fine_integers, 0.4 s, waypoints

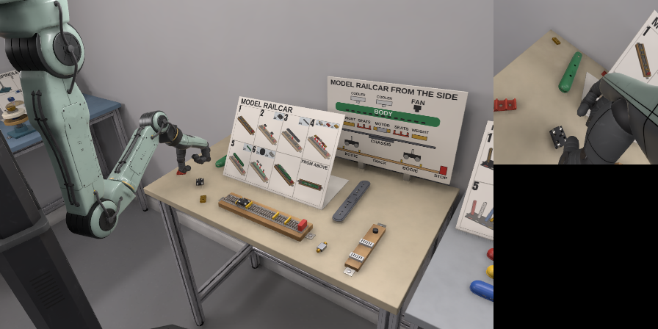R 436 162 71, 0 0 -100, 100 8 0, 24, tips 22 26 129, 23 86 130, 8 52 90, -13 48 80. Base. Camera -63 -879 723, 49 71 -51, 78 -62 -12
43610,16194,7142,-21334,-23038,26,2369,2249,2625,12907,2254,8591,13038,785,5217,8968,-1342,4840,7967,0,0,0

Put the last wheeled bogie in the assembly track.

43459,16235,6664,-24435,-19707,-38,2373,2252,2616,12908,2258,8575,13032,788,5224,8900,-1342,4840,7978,0,0,0
